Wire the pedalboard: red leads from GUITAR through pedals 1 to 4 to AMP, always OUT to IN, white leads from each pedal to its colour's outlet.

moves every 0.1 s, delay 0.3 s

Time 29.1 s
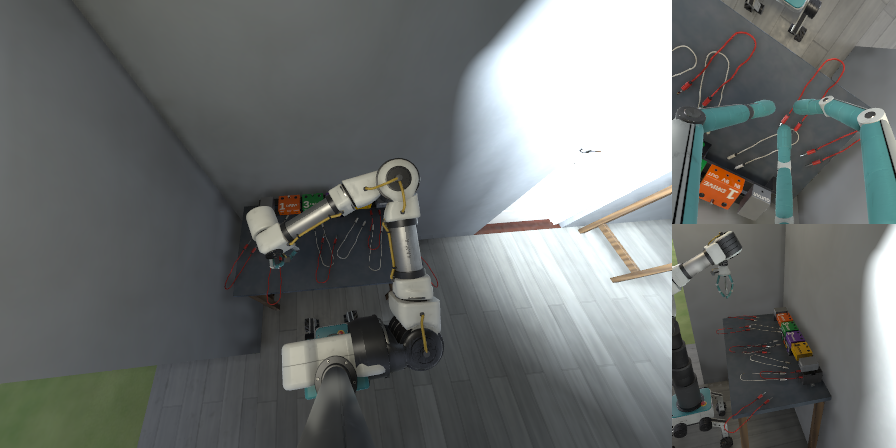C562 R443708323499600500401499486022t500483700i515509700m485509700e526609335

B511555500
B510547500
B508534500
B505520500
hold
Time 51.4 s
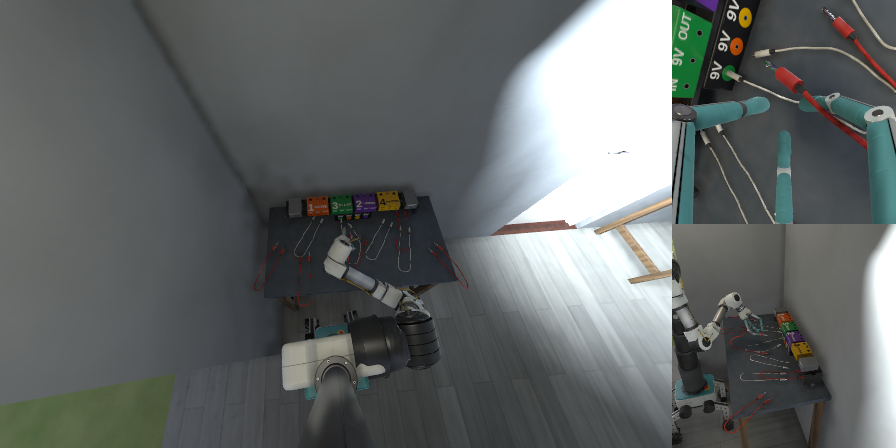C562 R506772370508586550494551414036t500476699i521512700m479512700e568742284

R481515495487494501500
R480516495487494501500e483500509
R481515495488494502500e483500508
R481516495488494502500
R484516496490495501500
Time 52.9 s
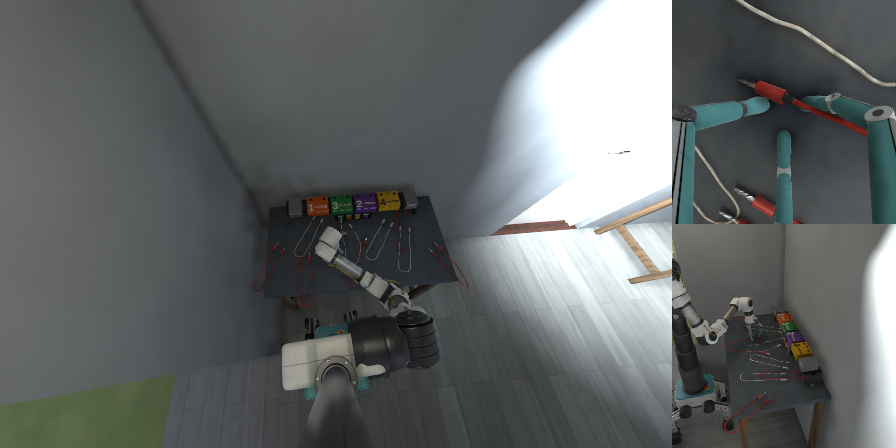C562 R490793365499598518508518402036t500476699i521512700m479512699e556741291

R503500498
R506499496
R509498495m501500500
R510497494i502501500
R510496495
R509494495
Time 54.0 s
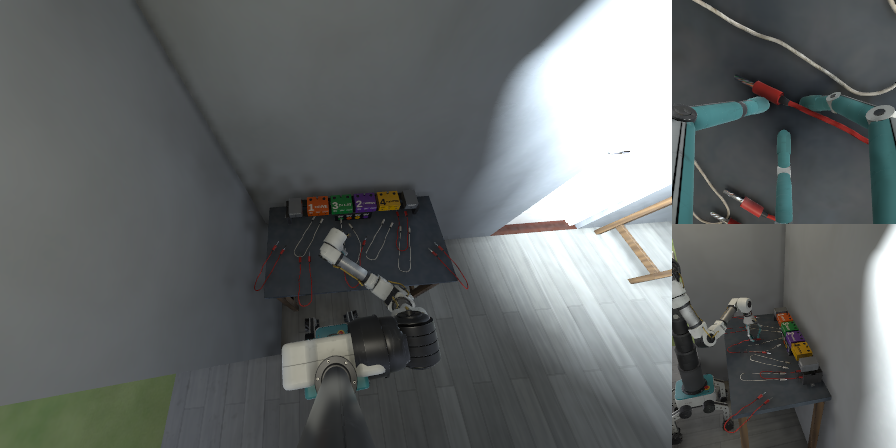C562 R496790362499598518508518402036t500476699i521512700m479512699e561741289

R500476492515500501500
R500477489520500501500
R500477488522500502500
R500478488523500502500e524503472
R500478488523500502500e523502471
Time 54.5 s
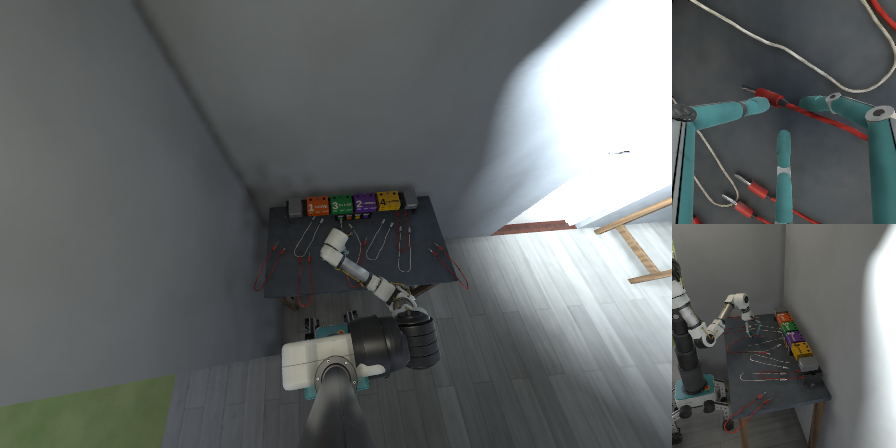C562 R496779361498595533508533406036t500476699i521513700m479512699e565742285

R500479488523500502500e522501472
R500481489521500502500e521499475
R499485491517500501500
R499489494512500501500
hold
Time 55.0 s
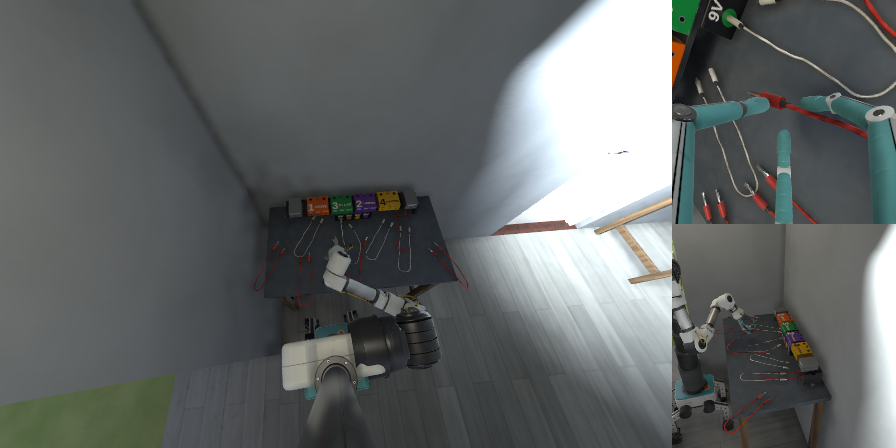C562 R496769359495578563506563423036t500476699i521513700m479512699e574743273

hold
R499498499
hold
hold
hold
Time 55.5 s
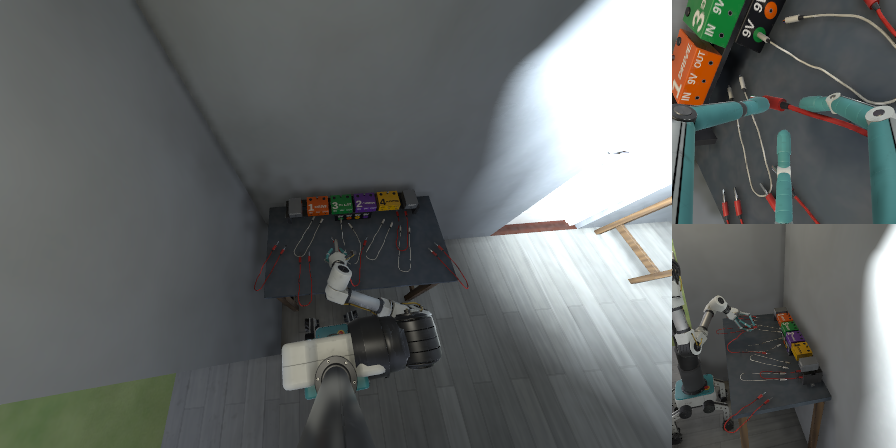C562 R496766358494571571505571430036t500476699i521513700m479512699e577743270

hold
hold
R500507500501495500500t500503500i497498500m503498500
R501514502503490501500t500505500i496497500m504498500
R503523504505485502500t500505500i496497500m504498500
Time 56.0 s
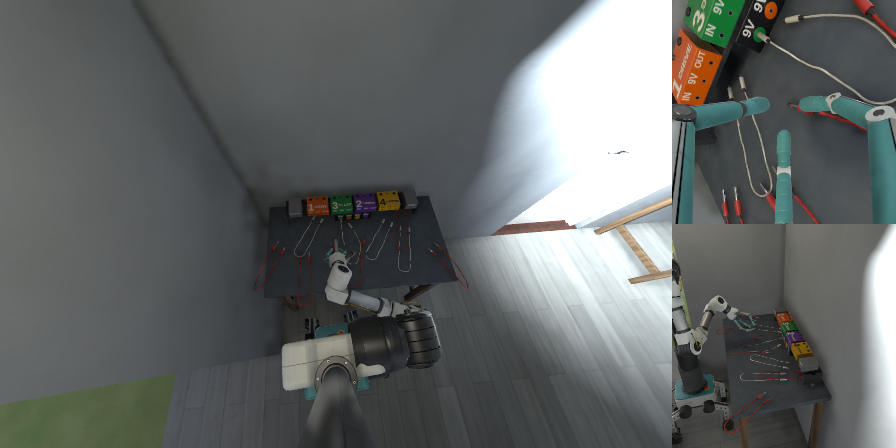C562 R496766358494571571506571430036t500476699i521513700m479512699e577743270

R503527505506482502500t500504499i494496498m506497498
R503530505508480502500t500516495i479488492m520488492
R502531505508480503500t500505499i494497499m505497499
R502532503507483502500t500495502i507504503m493504503
R501530501506488502500
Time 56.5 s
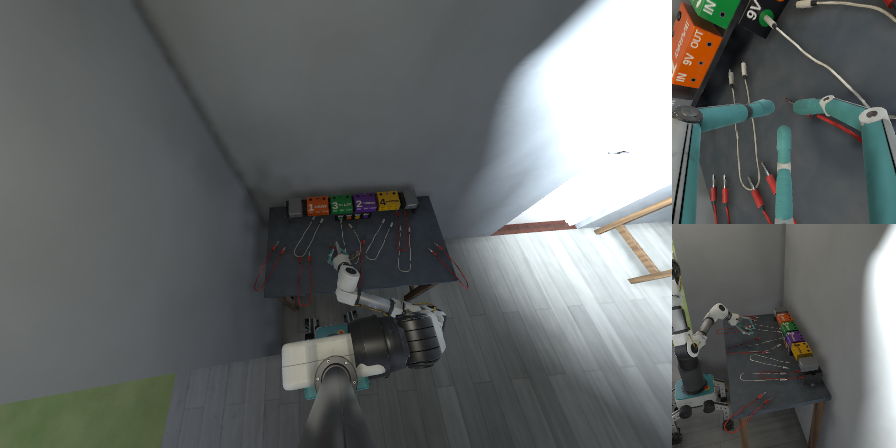C562 R496777361475564573520577439001t500491696i505502695m495503695e592736268

R499521500504493501500
R499510499
hold
hold
hold
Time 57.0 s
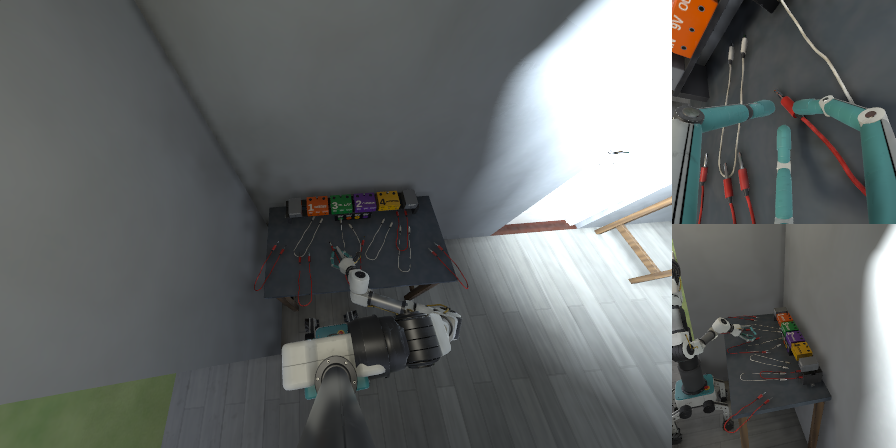C562 R495787362464559572527581448023t500482699i515509699m485509699e599731266

R496508503
R494517507
R494520507
R496517503
R498510500
R499504499499500500500
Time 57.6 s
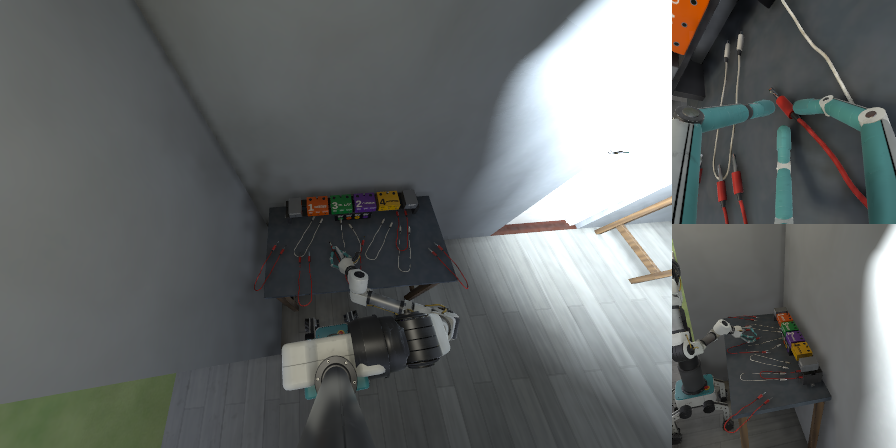C562 R494792364464558572527581448023t500482699i515509699m485509699e596733266

hold
Ri500504501m499504501
Ri500505501m499505502
R500502499i487496499m515494498
Ri477491491m522491492
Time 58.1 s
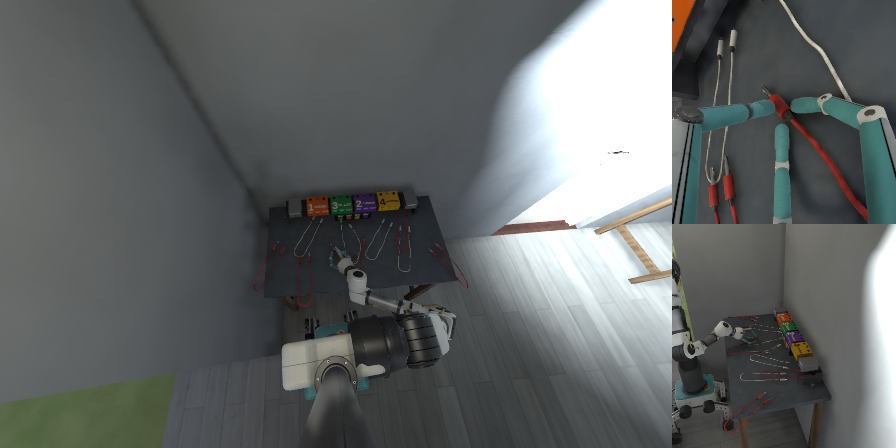C562 R494794364463559572527581447021t500482699i516506699m485506698e595734267

Ri482492492m517492493
Ri486500495m514497494
Ri486503496m514500495
hold
Rm514497494
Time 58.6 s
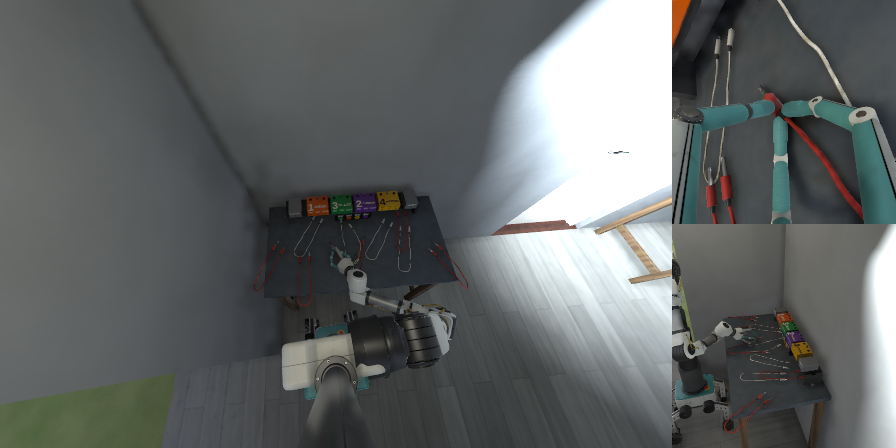C562 R494794364463559572527581447009t500482699i508500697m493500697e595734266

hold
hold
hold
R499485500500501500500
R499472502500502500500e505496503
R499461511500507500500
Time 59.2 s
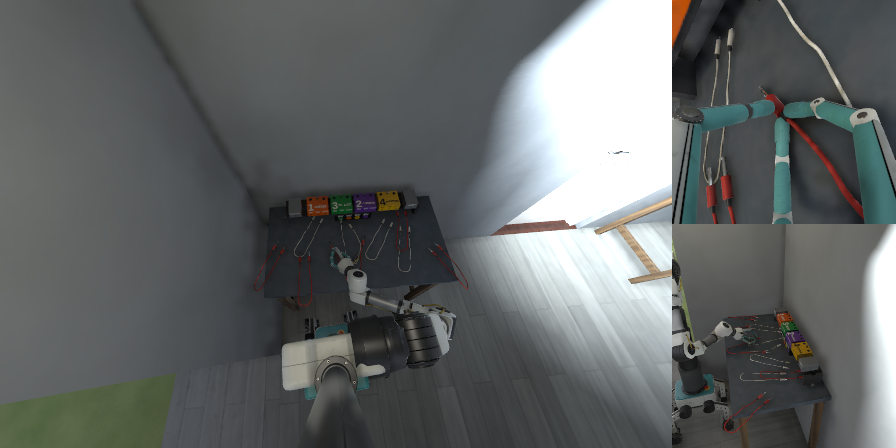C562 R494794364463559572527581447010t500482699i508502697m493502697e595734266

R499459523499512499500
R499462537499516499500
R499467546499519499500
R500472550501520500500
R500475549501519500500
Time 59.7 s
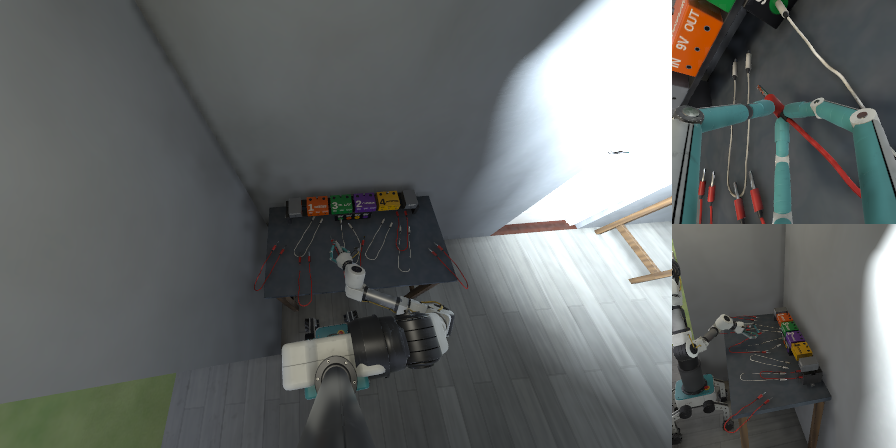C562 R495779374475560576519580443010t500482699i508502697m493502697e591735272

R500484541502514500500
R499494531501509500500
R499501517
R499500507501502500500
hold
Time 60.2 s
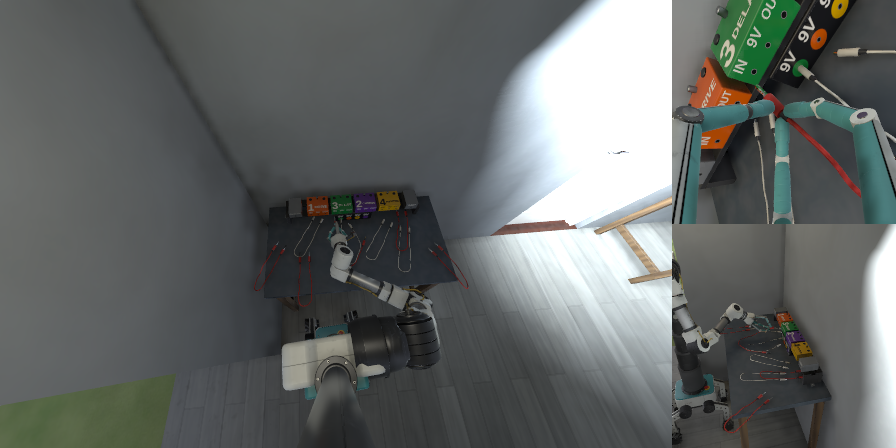C562 R497772392492559580506581441010t500482699i508502697m493502697e576739283

hold
hold
R500500501
R500502504
R500502506
R499500507
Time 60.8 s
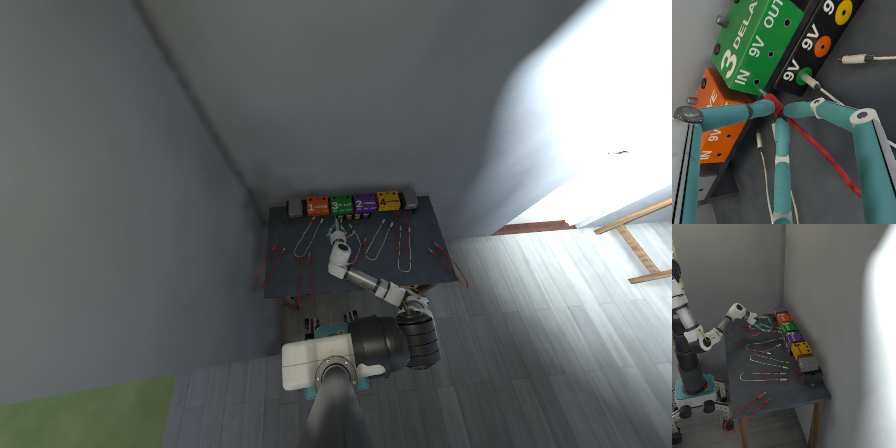C562 R497772394494559581505581442010t500482699i508502697m493502697e574740284

R499498506499500500500
R498496506497500500500
R498496506495500500500
R498495506494500499500
hold
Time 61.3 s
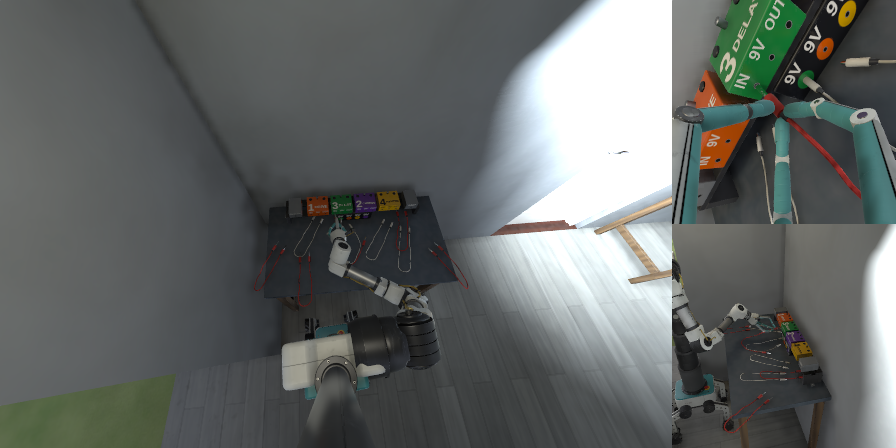C562 R497773397494559580505581441010t500482699i508502697m493502697e573739286

R499497501
hold
hold
hold
R499499500505500501500
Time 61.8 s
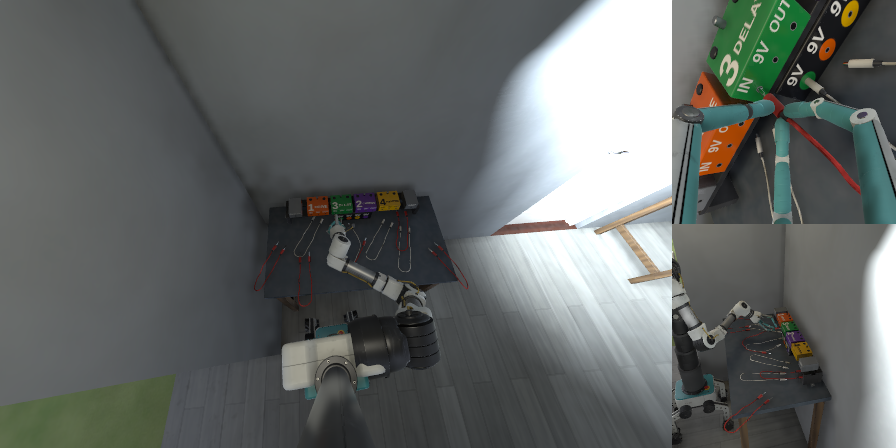C562 R496772399494564577505577436010t500482699i508502697m493502697e572738290

R499500501510500501500
R500501502514500501500
R499501504515500501500
R499499507511500501500e500504489
R498499509507500501500
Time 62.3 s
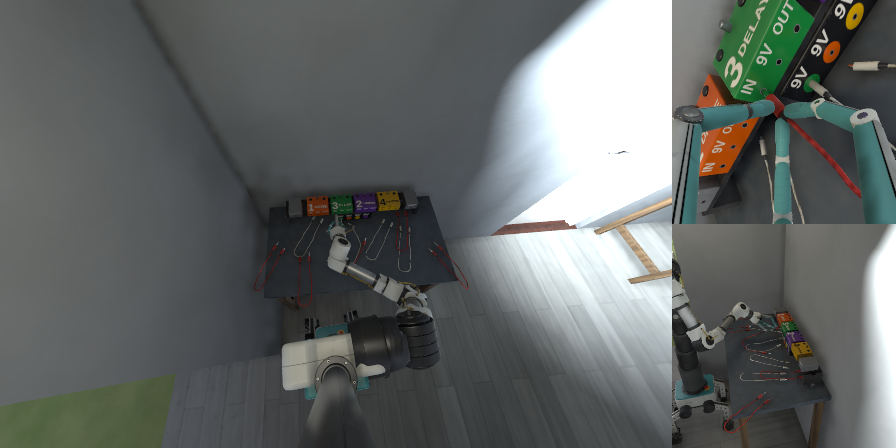C562 R497771400494554584504584446010t500482699i508503697m493503697e573739287

R499496511
R500496513502500500500
R500494514
R500494513
hold
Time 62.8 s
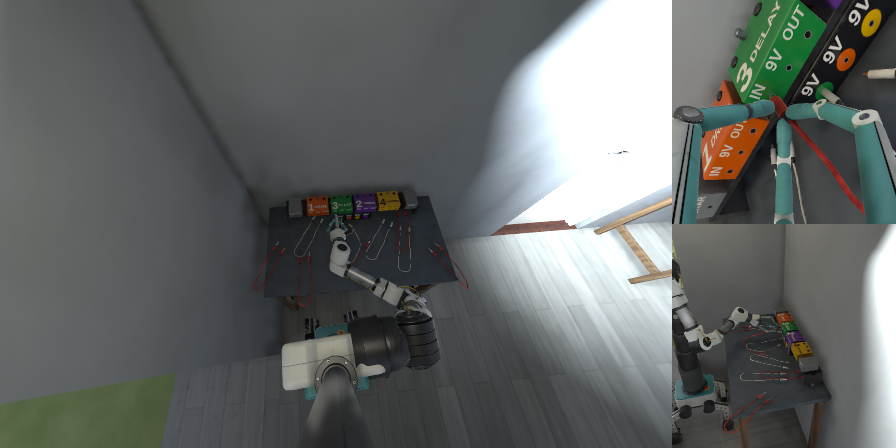C562 R496771404493548588503588453011t500482699i508505697m493505697e572740285

Ri487495495m515491493
hold
hold
R500497503i509501503m491502503
R500496500i511502503m489502504
R501494495i512501503m489502504
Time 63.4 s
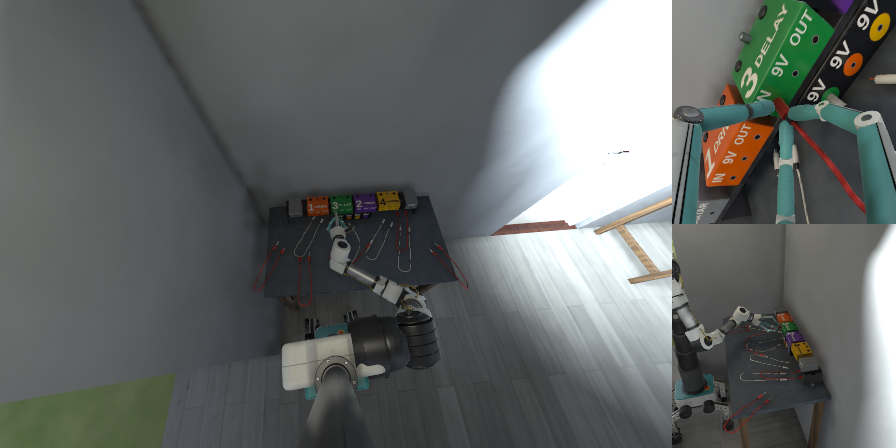C562 R496771405493548588504588452013t500482699i507508697m492507697e572740286

R502491490500499500500i504501501m496501501
R509484486497495498500i498500500m502500499
R517480487493490496500m503499499
R529483492489482494500
R538490496486475493500
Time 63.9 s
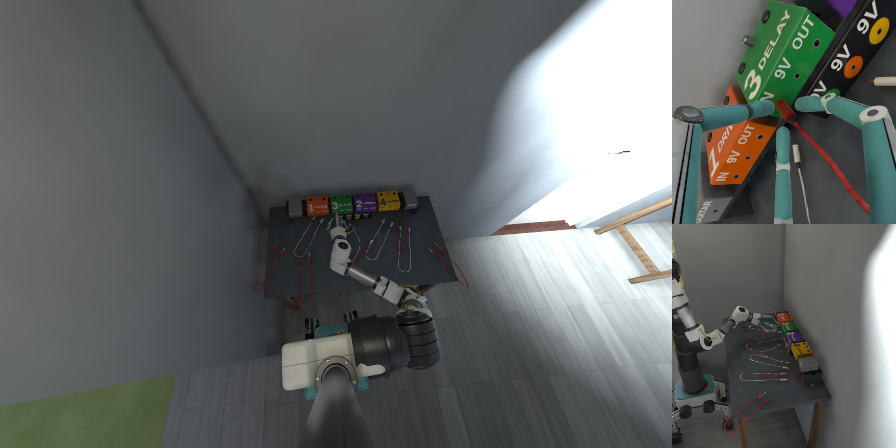C562 R498767402490549587506587451025t500482699i517509700m483509700e575739285

R544495498486470494500
R545498498487468495500i499500500
R544506498489468497500
R541517499491470499500
R530534500495479501500
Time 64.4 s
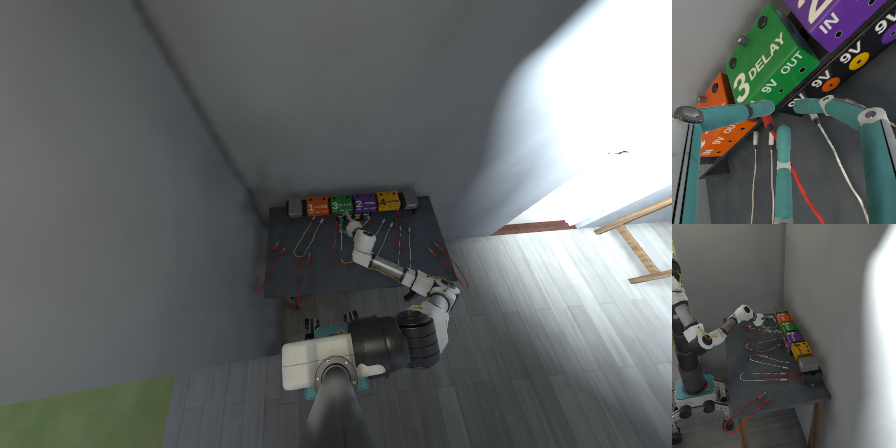C562 R512765400467565569533576444023t500482699i516509700m484509700e605716292

R516548500498489501500
R504550498499496501500
R499540498
R499522499e495506503
hold
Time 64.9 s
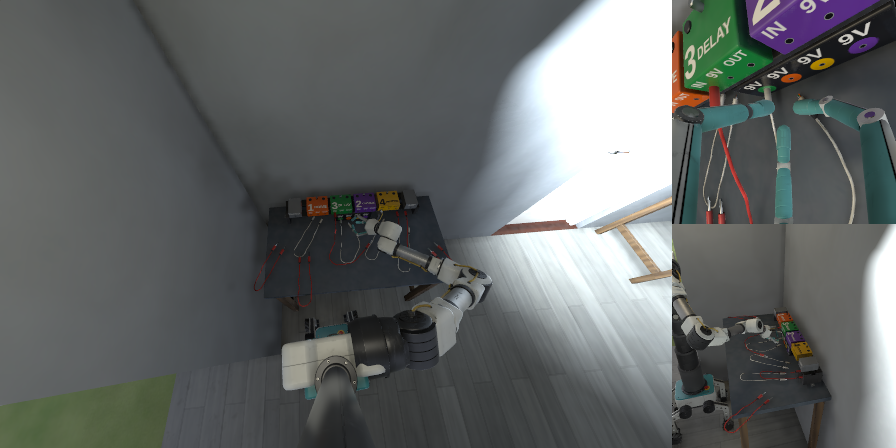C562 R522783398449569552548572450023t500482699i515509700m484509700e614702294

R499501499
hold
hold
hold
hold
R497503500501505500500
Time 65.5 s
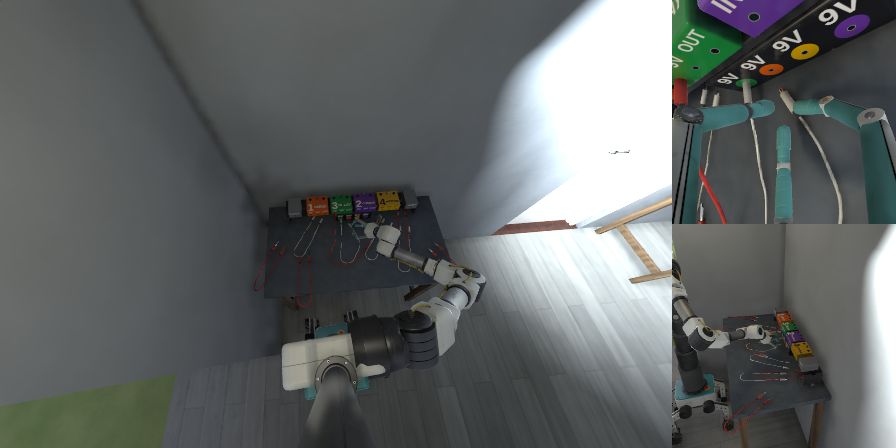C562 R522786398449569551548572450023t500482699i515509700m484509700e613703295

R494508501502510501500
R491513501503514502500
R492514502505515503500
R494514501504513502500
R497513500503508501500
R499508500502504501500
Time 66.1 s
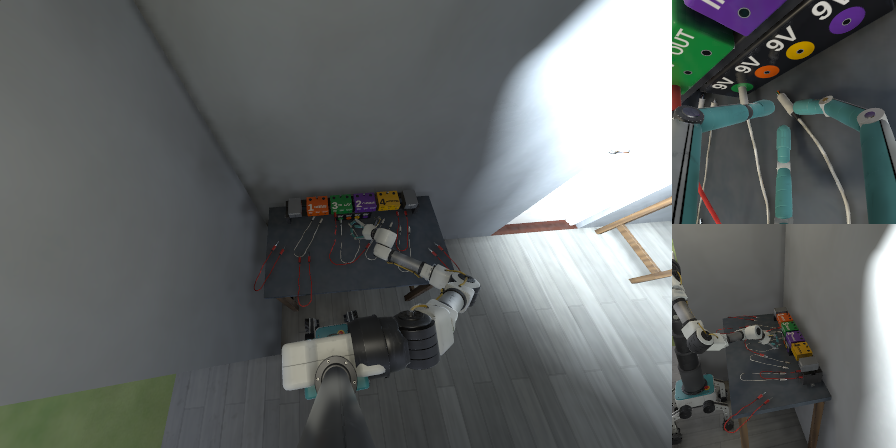C562 R520790400456567560540575446023t500482699i515509700m484509700e607715289

hold
R500503499500501500500
Ri501504501m500504501
Ri502505501m501505501
Ri486495497m513496499
